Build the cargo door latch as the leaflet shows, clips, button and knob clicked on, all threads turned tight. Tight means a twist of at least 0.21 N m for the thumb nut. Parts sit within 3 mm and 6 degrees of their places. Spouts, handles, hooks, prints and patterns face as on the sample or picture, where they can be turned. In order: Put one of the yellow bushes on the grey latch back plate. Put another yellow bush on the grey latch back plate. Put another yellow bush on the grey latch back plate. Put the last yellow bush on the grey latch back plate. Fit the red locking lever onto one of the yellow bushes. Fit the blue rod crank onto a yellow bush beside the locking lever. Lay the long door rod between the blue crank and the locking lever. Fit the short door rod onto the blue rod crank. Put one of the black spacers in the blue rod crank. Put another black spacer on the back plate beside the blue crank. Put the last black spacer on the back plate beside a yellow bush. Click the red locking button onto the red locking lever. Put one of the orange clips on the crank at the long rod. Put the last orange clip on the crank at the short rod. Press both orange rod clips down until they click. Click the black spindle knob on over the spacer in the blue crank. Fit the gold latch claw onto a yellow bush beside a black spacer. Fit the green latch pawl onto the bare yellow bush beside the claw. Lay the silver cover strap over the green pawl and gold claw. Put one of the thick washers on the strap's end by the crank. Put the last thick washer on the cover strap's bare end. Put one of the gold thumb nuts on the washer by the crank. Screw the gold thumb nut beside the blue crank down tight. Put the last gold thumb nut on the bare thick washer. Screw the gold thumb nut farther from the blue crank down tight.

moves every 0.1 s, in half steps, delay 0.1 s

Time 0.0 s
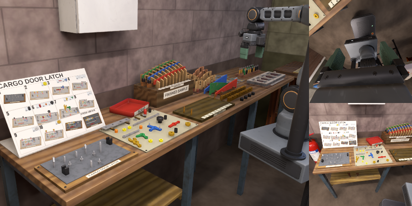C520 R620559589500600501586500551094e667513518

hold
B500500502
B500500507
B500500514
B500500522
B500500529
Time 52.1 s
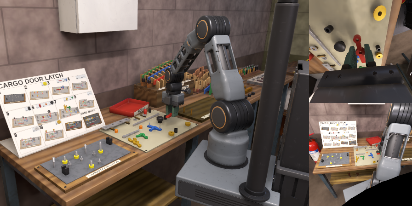C520 R524625564500600501577501436023e555520506

R448488430
R441494421500500500500
R436498412
R432500409
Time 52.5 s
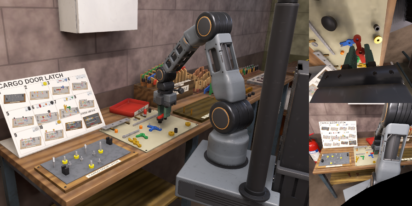C520 R513623549500600501577501436023e553517498

R432500409
R432500409
R432500409
R432500409
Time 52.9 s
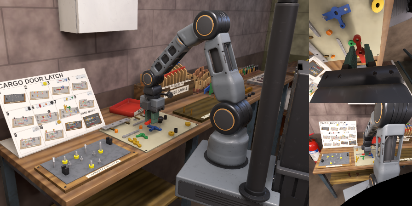C520 R499623530500600501577501436023e549517491

R430500409
R432500411
R432500411
R430502409
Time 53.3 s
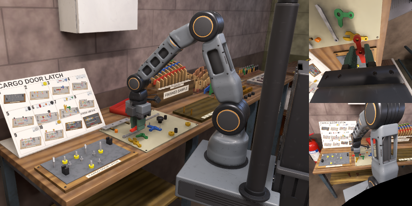C520 R485623511500600501577501436023e543518486

R428502409
R430500409498502500500
R430500409
R432502409
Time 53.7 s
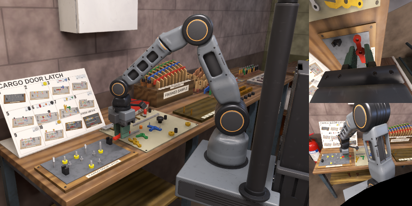C520 R470623492500600501577500436023e535521481

R430504409500500502500
R434508414
R441514423
R452524438
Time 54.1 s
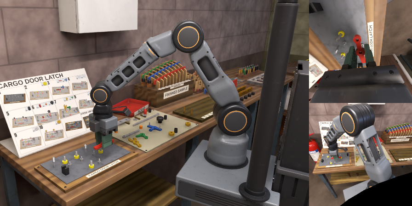C520 R456624473500600501577501436023e525527474

R464532456
R479532477
R493526491
R498514498
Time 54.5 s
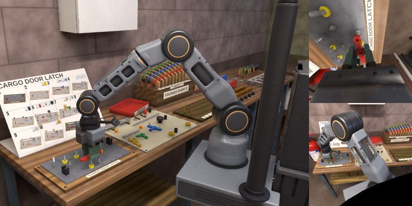C520 R450630465500600501577501436023e519532471

hold
hold
hold
R500502502
R500508502
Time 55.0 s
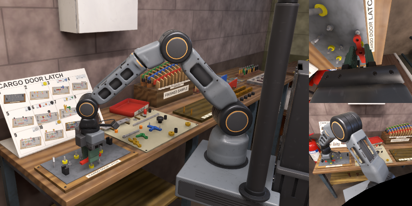C520 R450631465499600500577501436023e519532471

R500512500
R500516500
R500518500
R500522500
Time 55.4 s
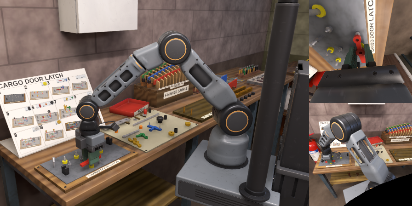C520 R450634465499600501577501436023e517533471

R500518500
R500512500
hold
hold
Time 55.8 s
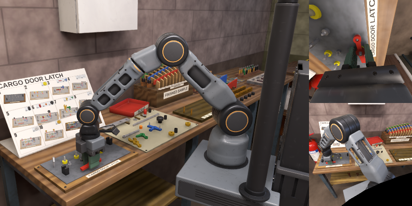C520 R450637465499600500577501436023e516535471

hold
R500500500500500500510
R500500500500500500506
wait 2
R500494500
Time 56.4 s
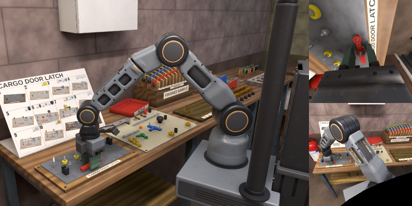C520 R450637465499600500577501436029e516535471

R500486500
R500474502
R501462504
R508458515
